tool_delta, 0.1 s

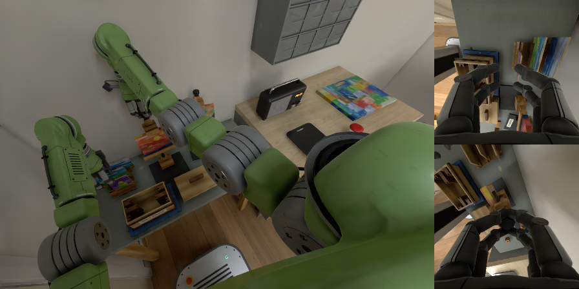R -277 479 492, 4 100 -7, -8 7 99, 0, tips 19 -4 146, 18 6 145, -18 7 145, -18 -3 145. L -419 617 290, 3 100 -9, -50 9 86, 26, tips 19 20 146, 18 -21 147, -18 -21 147, -18 21 146. Base. Camera 797, 0 81 59, 100 0 0

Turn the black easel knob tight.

R501501500500501487501t499491500i500506500m500505500r500491500 L500500500500500500501t500500500i500500500m500500500r500500500 B500500500
